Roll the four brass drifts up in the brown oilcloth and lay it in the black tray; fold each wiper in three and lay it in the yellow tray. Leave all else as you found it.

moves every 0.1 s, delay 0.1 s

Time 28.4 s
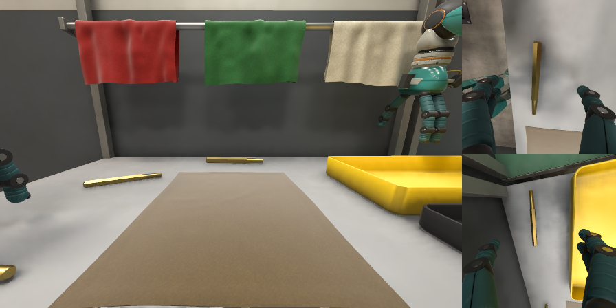C513 R616508361500599517493517402115t500433646i512565647m488565647e617470279 L432522280500600494499506600115t500567646i512434647m488435648e367478249 E500513

R500508505499500500500t500507500i500489500m500489500 L500503498t500493500i500510499m500510499
R500509506t500506500i500489500m500489500 L500503498t500495500i500511500m500510500
R500508506t500506500i500489500m500489500 L500503498t500495500i500512500m500511500
R500509506499500500500t500507500i500489498m500489498 L500502498t500494500i500512498m500512499
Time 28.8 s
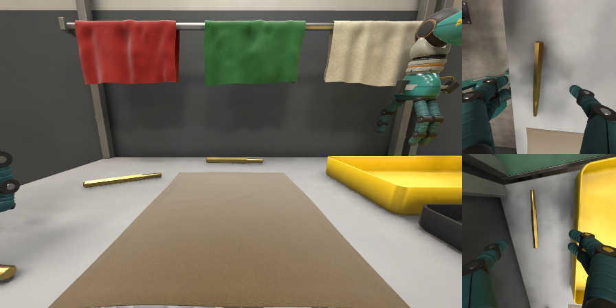C513 R616511364500599516493516401093t500442646i512552647m488552647e615471282 L432524279500600494499506600094t500558646i512447647m488447647e367478248 E500513

R500509506t500507499i500489493m500489493 L500502499t500493500i500512494m500511495
R500508506499500500500t500508499i500488488m500488488 L500502499t500492500i500513488m500512490
R500506505t500509498i500488486m500488486 L500502499t500491499i500512486m500513485
R500504503t500509495i500489490m500489490 L499502499t500491496i500511490m500511489
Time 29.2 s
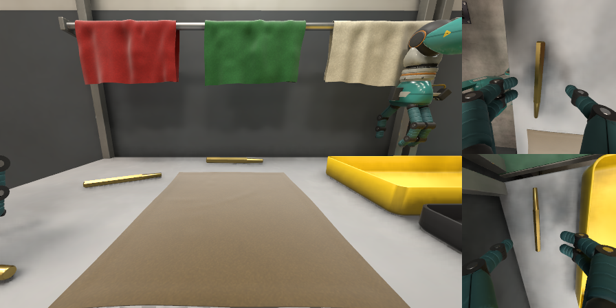C513 R616515366500599514493514401068t500451645i512536638m488536638e611471285 L432525278500600494499506600069t500549646i512464638m488463640e367478248 E500513

R500503502t500509492i500489495m500489495 Lt500491492i500510495m500510494
R500502501t500510488i500490498m500490498 L500500499t500491488i500510499m500510498
Rt500511489i500495500m500495500 Lt500488487i500506499m500506499
Rt500510492i500495500m500495500 Lt500490491i500505499m500506499
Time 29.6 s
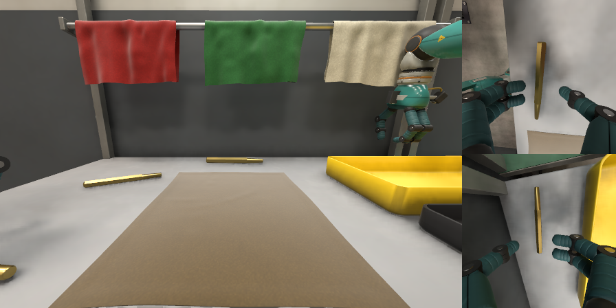C513 R616516367500599514493514401046t500462637i512525631m488525631e611472285 L432525278500600494499506600047t500538638i512475631m488474631e367478247 E500513

Rt500507496i500496500m500496500 Lt500492496i500503500
Rt500506499 Lt500494499
Rt500505500 Lt500495500
Lt500496500
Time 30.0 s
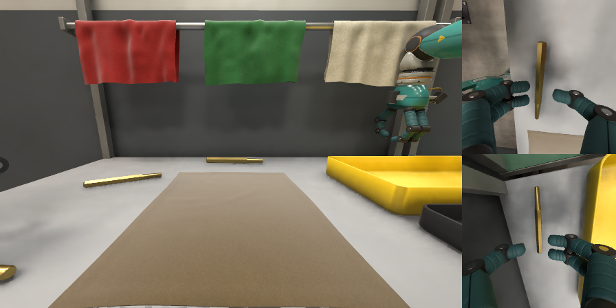C513 R616516367500599514493514401030t500473629i512520631m488520631e611472285 L432525278500600494499506600031t500527629i512480631m488479630e367478247 E500513

Rt500504499i500498499m500498499 Lt500495499i500502499m500502499
Rt500504500i500499500m500499500 Lt500497500i500500499m500501500
Rt500502499i500498499m500498499 Lt500498499i500502499m500502499
Rt500505498i500496498m500496498 Lt500496498i500504499m500504499
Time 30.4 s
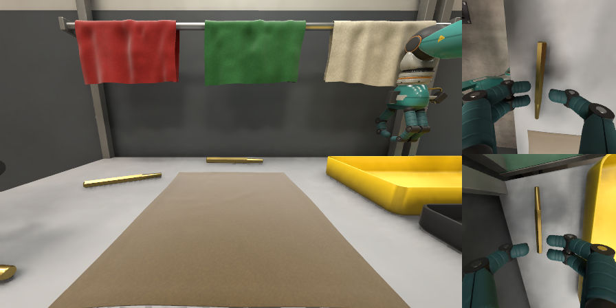C513 R616516367500599514493514401023t500478629i512518630m488518630e611472285 L432525278500600494499506600024t500522629i512481630m488481630e367478247 E500513

R500502501t500501501i500501501m500501501 L500501500t500500501i500499501m500499501
R500505502i500502501m500502501 L501503500
R500510504 L501505499t500501501
R500514505500501500500 L501507499
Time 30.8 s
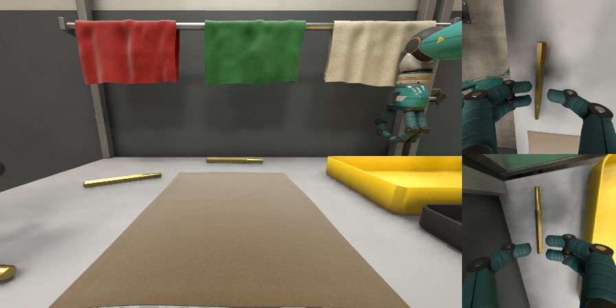C513 R616517367500599514493514401021t500480629i512518630m488518630e610472285 L432525278500600494499506600022t500521629i512481630m488481630e367478248 E500513

R500516505 L501508499
R500516504500501500500 L501509500
R500517503 L501508500
R500517501 L500508500
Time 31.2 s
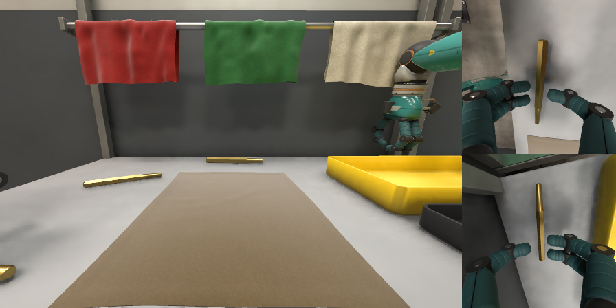C513 R616524369500599514492514401022t500480630i512519630m488519630e607475287 L433529278500600494499506600024t500521629i512480631m488480631e367481247 E500513

R501516500 L500508500
R500514500 L500507500
R500511500 L500506500
R500509500 L500504500
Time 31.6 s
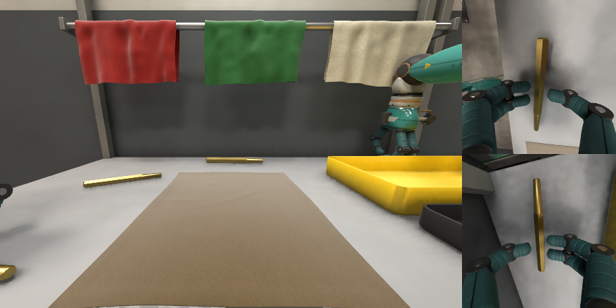C513 R616531370500599514492514401022t500480630i512519630m488519630e607478287 L433532278500600494499506600024t500521629i512480631m488480631e367482247 E500513

R500505500 L500502500
R500502500
hold
hold
R500501501499500500500 L500501500
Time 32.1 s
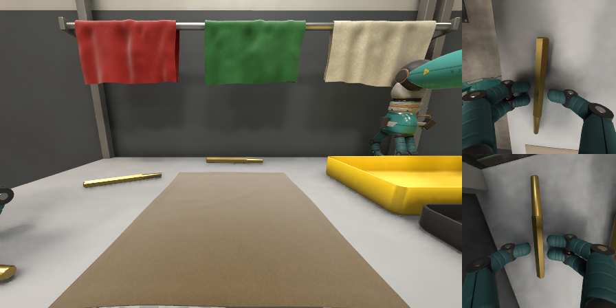C513 R616533369500599514492514401022t500480630i512519630m488519630e607479287 L433533278500600494499506600024t500521629i512480631m488480631e367483247 E500513

R500502501498500500500
R499502500497500500500 L500502500
hold
R500501500 L500501500
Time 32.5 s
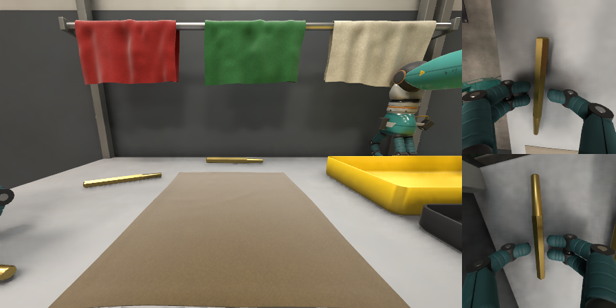C513 R616534369500599511492511401022t500480630i512519630m488519630e604478289 L433534278500600494499506600024t500521629i512480631m488480631e367483247 E500513

hold
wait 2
Rt500506500i500496501m500495501 Lt500494500i500505500m500505500
hold
Ri500495500m500495500 Li500505500m500505500
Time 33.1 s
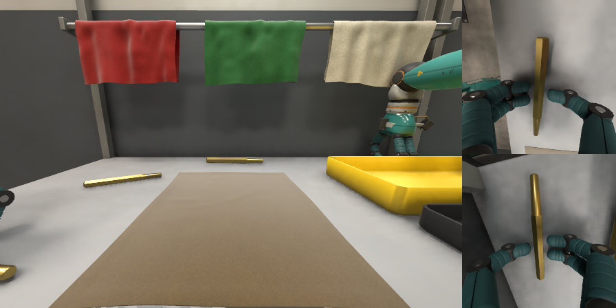C513 R616534369500599511492511401020t500481630i512518630m488518630e604478289 L433534278500600494499506600022t500520629i512481631m488481631e367483247 E500513

Rt500503500i500495500m500495500 Lt500497501i500505500m500505500
Rt500498500i500495500m500495500 Lt500503500i500505500m500505500
Rt500499499i500499500m500499500 Lt500501499i500501499m500501499
Rt500502498i500499499m500499499 Lt500499498i500502498m500502498
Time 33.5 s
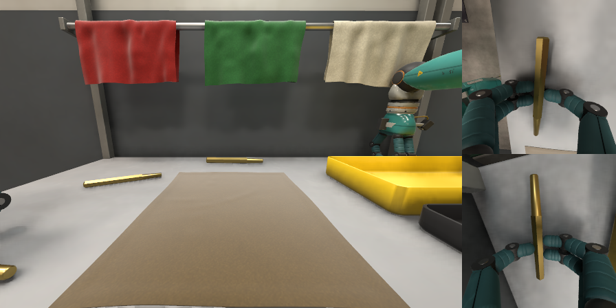C513 R616534369500599511492511401011t500485630i512513631m488513631e604478289 L433534278500600494499506600013t500516630i512486631m488486631e367483247 E500513

Rt500504497m500499498 Lt500496498
Ri500499499 Lt500495498i500502499m500503499
Rt500504499i500497499m500497499 Lt500496499
hold
Lt500498499
hold
R500500500 L500500500
R500499500 L500498500
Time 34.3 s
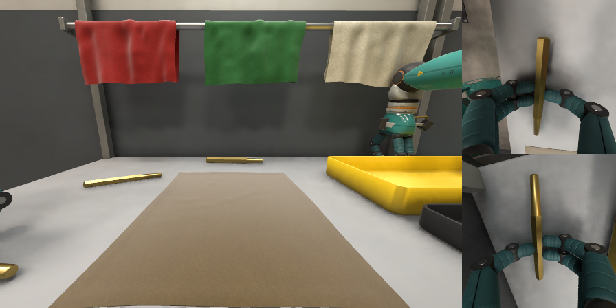C513 R616534370500599511492511401010t500486629i512513630m488512630e604478289 L433534278500600494499506600012t500516629i512487630m488486631e367483247 E500513

R500497500 L500496500
R500494500 L500495500
R500493500 L500493501t500497499i500502499
R500492499 L500491501i500503499m500502499
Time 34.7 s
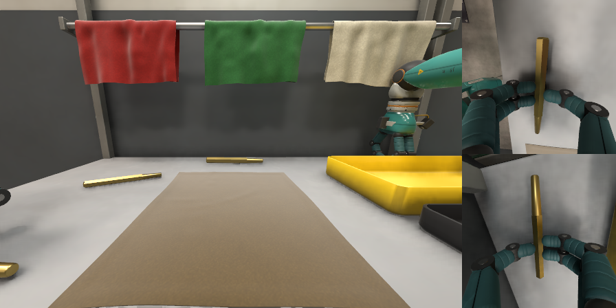C513 R616533369500599511492511401009t500486629i512512630m488512630e604478289 L433533278500600494499506600011t500515629i512487630m488488630e367482247 E500513

R500492499 L500492500
R500492499 L500492500t500496499
R500493499499500500500 L500493500i500504499m500503499
R500495500 L500495500t500496498
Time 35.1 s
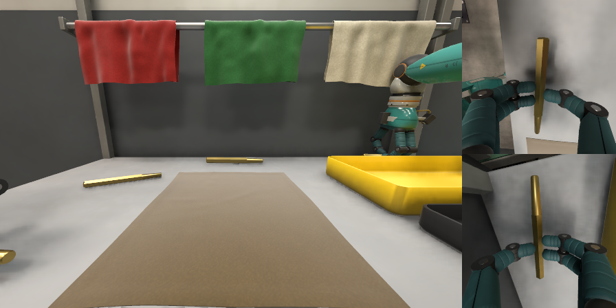C513 R616529369500599511492511401009t500486629i512512630m488512630e605476289 L433529278500600494499506600010t500515629i512488630m488488630e367481248 E500513

R500497500 L500497501i500504498
Ri500497499m500497499
L500499500
hold
